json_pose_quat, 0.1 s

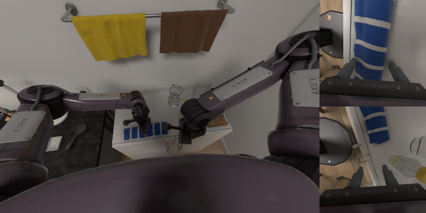R 302 -140 484, 26 0 -97, 95 -18 25, 48. L 388 57 378, -1 0 -100, 100 8 -1, 83. Base. Camera 125 -8 1041, 54 -6 -84, -11 -99 0
{"right": {"position": [0.302, -0.140, 0.484], "rotation": [0.082, 0.761, 0.635, 0.100], "gripper": 0.048}, "left": {"position": [0.388, 0.057, 0.378], "rotation": [0.003, -0.679, -0.734, 0.001], "gripper": 0.083}, "base": [0.000, 0.000, 0.000]}

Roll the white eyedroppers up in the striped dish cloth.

{"left": {"position": [0.388, 0.057, 0.370], "rotation": [0.002, -0.679, -0.734, 0.000]}}
